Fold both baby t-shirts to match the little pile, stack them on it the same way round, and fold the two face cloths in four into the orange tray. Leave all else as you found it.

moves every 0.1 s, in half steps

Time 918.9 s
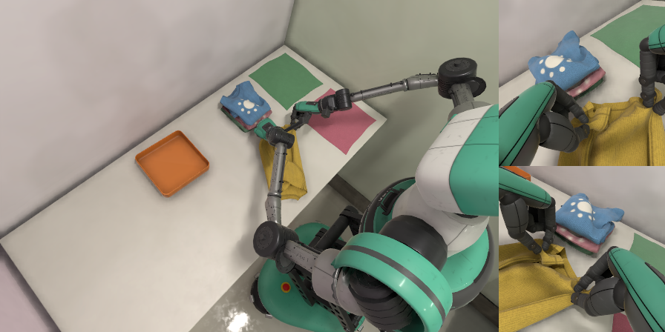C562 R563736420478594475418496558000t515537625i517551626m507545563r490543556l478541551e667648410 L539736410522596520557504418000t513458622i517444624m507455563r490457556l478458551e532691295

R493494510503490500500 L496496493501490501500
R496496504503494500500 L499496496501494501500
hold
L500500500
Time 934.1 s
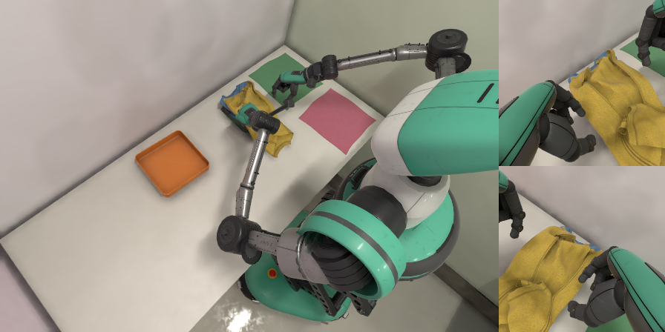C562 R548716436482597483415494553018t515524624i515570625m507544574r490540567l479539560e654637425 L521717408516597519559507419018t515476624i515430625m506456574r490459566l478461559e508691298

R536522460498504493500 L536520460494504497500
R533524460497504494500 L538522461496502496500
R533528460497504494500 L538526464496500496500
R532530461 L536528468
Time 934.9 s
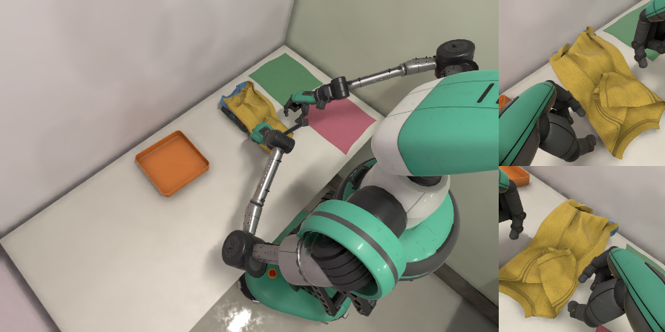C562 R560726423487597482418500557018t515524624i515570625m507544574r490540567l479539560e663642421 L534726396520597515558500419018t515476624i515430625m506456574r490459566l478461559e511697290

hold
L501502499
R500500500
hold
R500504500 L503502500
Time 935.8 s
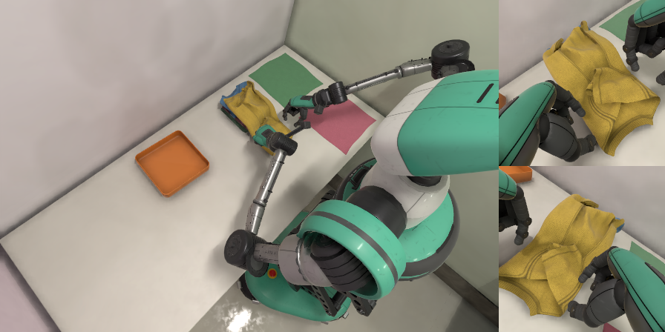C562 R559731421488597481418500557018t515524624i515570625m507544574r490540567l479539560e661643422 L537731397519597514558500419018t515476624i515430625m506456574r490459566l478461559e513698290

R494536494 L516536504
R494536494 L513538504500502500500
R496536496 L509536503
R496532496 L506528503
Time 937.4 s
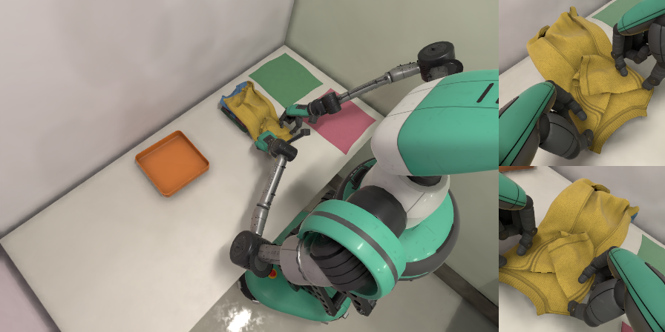C562 R558742420487597481418500557018t515524625i515570625m507543574r490540566l479539559e655647424 L540741398519597514558500418006t515468623i516437624m506456568r490459560l479460555e517700290

Lt500498500m500500497r500499498l500499498
Lt500497500i500503500m500499498
R500500500 L500500500t500499500i500500501
R500502500 L500502500t500501501m500500501
R499506499 L501506501m500500503r499500502l500501502
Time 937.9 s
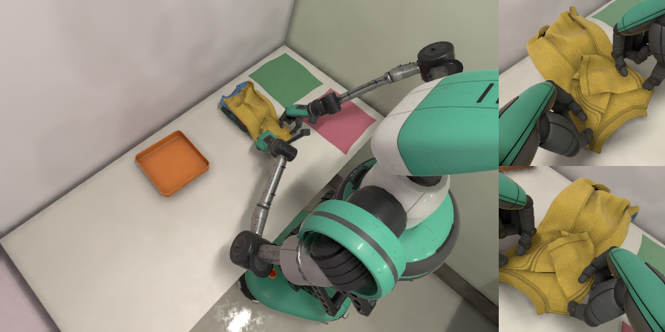C562 R558742420487597481418500557018t515524625i515570625m507543574r490540566l479539559e655647424 L540742398519597514558500418005t515467623i516438625m506456566r490459559l479459553e517700290

R499506499 L503506500i499499500m500501504
R500506497 L503506500m500500504r500501503l500501503
R500506497 L500506500r500501503
R500508497 L500506500t500501500m500500502l501500502
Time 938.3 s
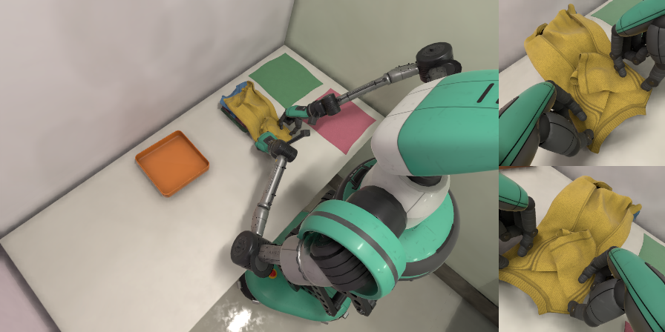C562 R558743420487597481418500557018t515524625i515570625m507543574r490540566l479539559e654648424 L540743398519597514558500418006t515468624i515437625m506456570r490460562l478460556e517701290

Lm500500502r500500502
Lm500500502l501500502
Lm500500502r500500501
Lr500500501
hold
L500504500i500499501r500500501
R499506499i500501500 Lm500500501
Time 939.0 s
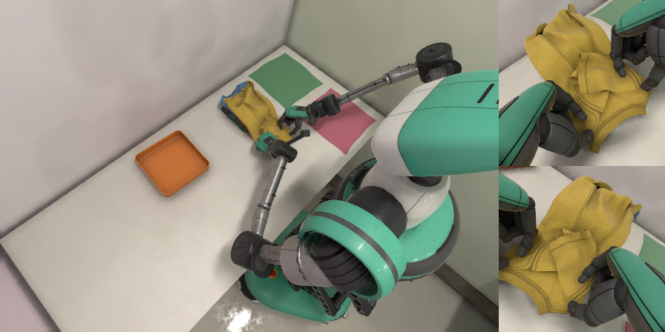C562 R558743420487597482418500557018t515524625i515570625m507543574r490540566l479539559e654648424 L540743398519597514558500418005t515468624i515438625m506457572r490460565l479460558e517701290

L501504501
L501506501
Rt499500499
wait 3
Rt500500501i499502501
R501506499 Lt501493498i501506498m500500499
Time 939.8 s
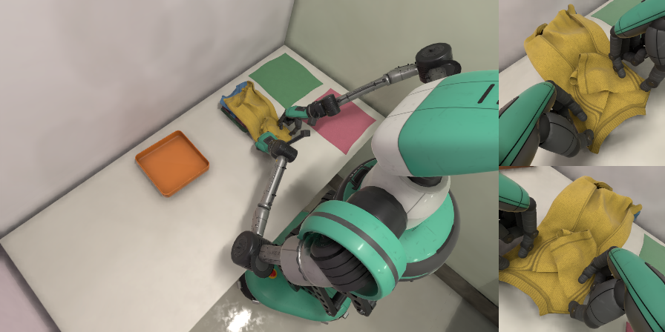C562 R557744420487597482418499557018t515524624i515569625m507543574r490540566l479539559e654648424 L540743398519597514558500418005t515468624i516438625m506457573r490460565l479460558e518701290

Lt501483495i502516494m500500497r500500498l500500498
Lt503474490i505525489r500500497
Rt501500500 Lt502477490i504522490m500500497l500500497
Lt502481491m500500497r500500497
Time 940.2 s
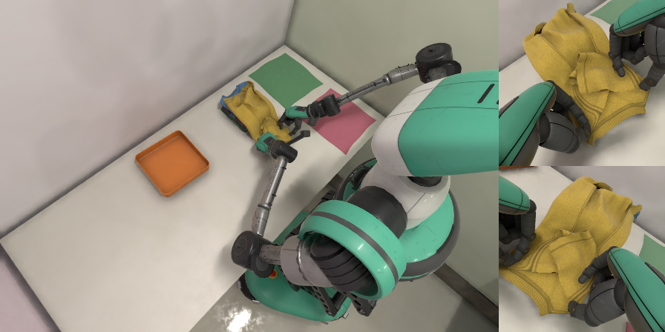C562 R557743419487597482418499557017t515524625i515569626m507543574r490540566l479539559e654648424 L540744398519597514558500418000t516457621i517448622m507457570r490460562l479460556e518701290

L499504501t502480491i503518491m500500497r500500497l501499498
Ri500502500 Lm500500497l501499498
R500508500 L500504500t502479490i503520490m500500497r500499497l500499498
L500506500m500500497l500500498
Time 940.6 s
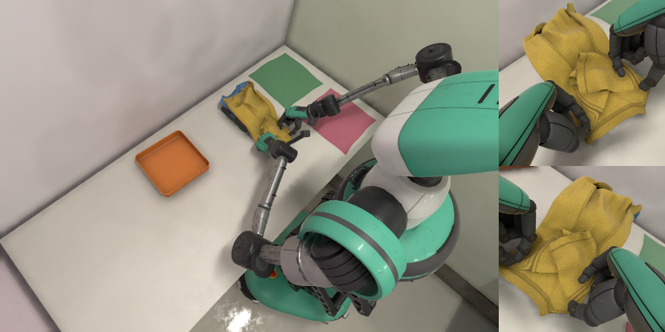C562 R557744420487597482418499557017t515524625i515569625m507543574r490540566l479539559e654649424 L540744398519597514558500418000t516456621i518448623m507457566r490459559l479459553e518701290

Rt500499500 Lm500500497r500499497l500500498
Ri500503501 Lt503479490i503521489m500499498l500499498
Lr500499498
Lm500499499
Lm500499499r499498499
Lt503478490
hold
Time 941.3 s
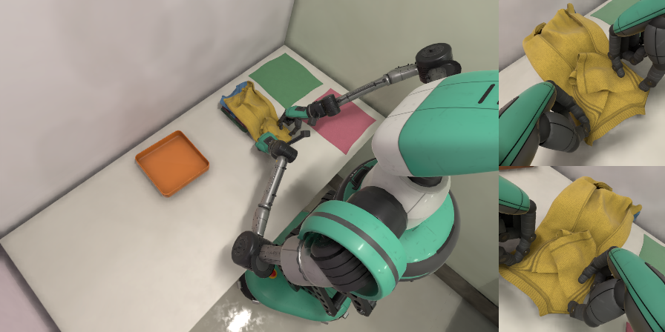C562 R557744420486597482418499557018t515523625i515569625m507543574r490540566l479539559e654649424 L540744398519597514557500418000t515456622i518448623m507455563r490457556l478458551e518701290

Rt500500499 Li504522489
Lt503478489
Ri500503501
Lt504477489i505523488
R501506499t500500501
hold
Ri499504500
R500508500
Ri499503500
L499506499
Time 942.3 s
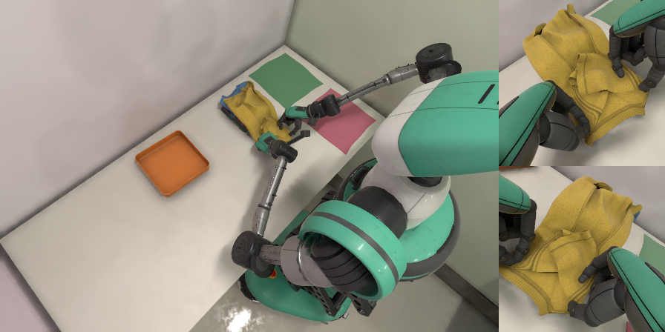C562 R557744419486597482418499557018t515524625i515570625m507543574r490540566l479539559e654649424 L540743398519597514557500418000t515457622i517448623m507455563r490457556l478458551e518701290

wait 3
L500508500
hold
hold
L499506499t504476488
Rt499500499
hold
hold
L499508499
Rt500500501
hold
hold
Ri500502500
hold
hold
R500508500t501500500i500502501
hold
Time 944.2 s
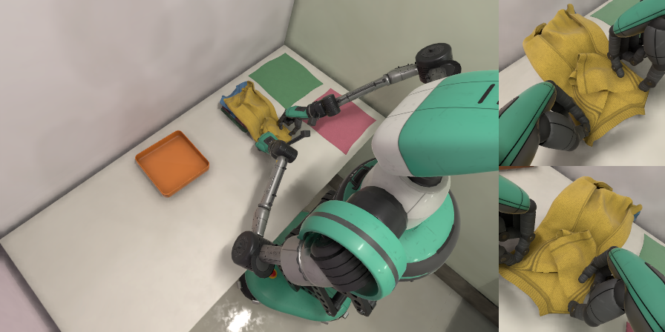C562 R557744420486597482418499557018t515524625i515570625m507543574r490540566l479539559e654649424 L541744398519597514557501418000t515457622i517448623m507455563r490457556l478458551e518701290

hold
R501508499t500499500
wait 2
R501506499 L499506499
hold
R500508500
Rt500500499 L500508500
hold
Ri499502500 L499506499
hold
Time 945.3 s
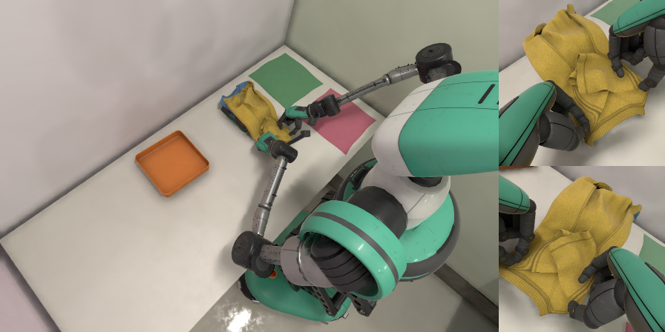C562 R557744420486597482418499557018t515523624i515570625m507543574r490540566l479539559e654649424 L540743398519597514557500418000t515456622i517448624m507455563r490457556l478458551e518701290

hold
Rt500500501 L500508500
hold
hold
L497506500
R501508499i500502501
L499508499
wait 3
Rt499500500
hold
hold
R501504499 L497502500
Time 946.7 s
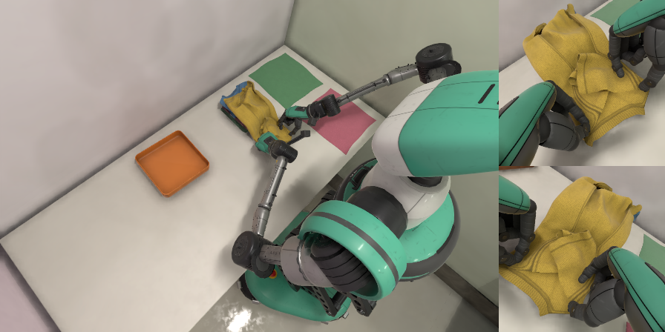C562 R557744419486597482418499557018t515524624i515570626m507543574r490540566l479539559e654649424 L540744398519597514557501418000t515456622i517448624m507455563r490457556l478458551e518701290

R503498500 L497496500
R501494501 L497490500
R500490500 L499486499i505524487
R500486500499500499500 L499486499500498500500
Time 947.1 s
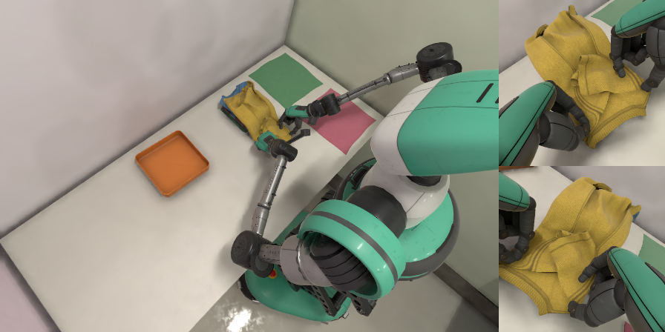C562 R557742420487597481418500557019t515524625i515572626m507543574r490540566l479539559e655648424 L540742398519597514558500418000t515456622i517448624m507455563r490457556l478458551e517701290

R500486500i500499500 L499486499
R501488501i500498499 L500486500
R501488501 L500486500t504476488
hold
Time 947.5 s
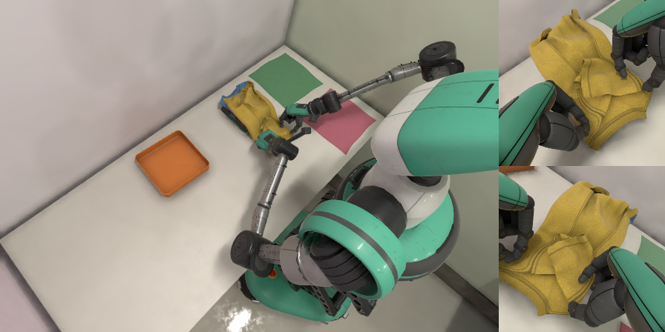C562 R558740420488597481418501557018t515523625i515570625m507543574r490540566l479539559e656646424 L540739398519597514558500419000t515457622i517448624m507455563r490457556l478458551e517701290

Rt501500500 Lt500501502i499499502m500502512r500503510l501503508
R499500499
Lt500500502i500501501
R500500500 Lt501492498i501508497m499499502l500500502
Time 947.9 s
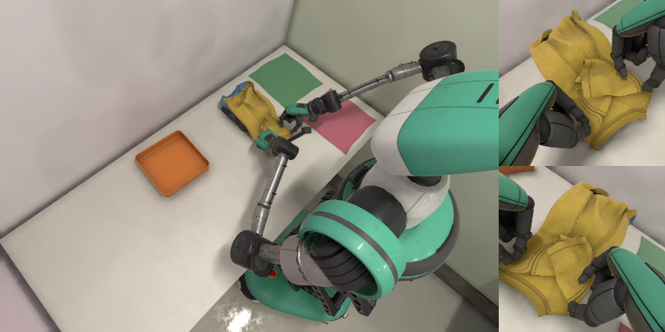C562 R558739420488597481418501557018t515524625i515570625m507543574r490540566l479539559e656646424 L540739398519597514558500419000t514459625i516446626m507457574r490460565l479461559e517700290

Rt500498500i500503500 Lt502489496i502511496r500499500
Lt501498498i500502498
Lt501512500i499489500r501500500
Rt500499500 Lt501517500i498482501m500500501r500500501
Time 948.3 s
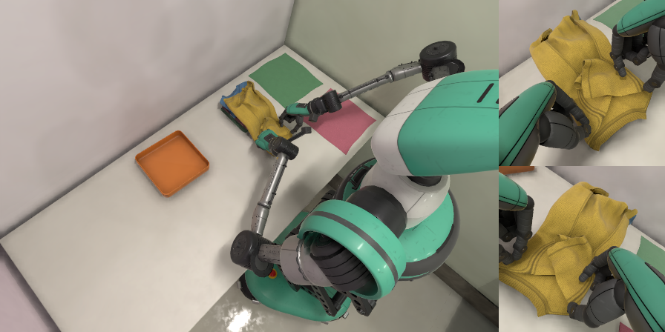C562 R558739420488597481418501557021t515522625i515572625m507543574r490540566l479539559e656646424 L540739398519597514558500419000t515460624i516446625m506456574r490459565l479461559e517700290

Lt500517501i498483501
Li499490500
hold
hold
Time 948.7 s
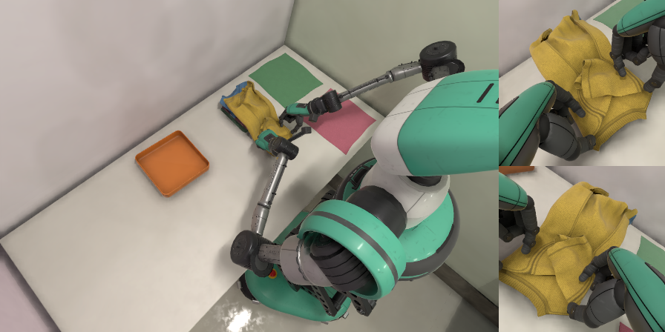C562 R558739420488597481418501557022t515521625i515573625m507543574r490540566l479539559e656646424 L540739398519597514558500419018t515476625i515430625m506456575r490459566l479461559e517700290

hold
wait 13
R500502500 L500502500
R499506501 L499506501
R499508501 L499510501
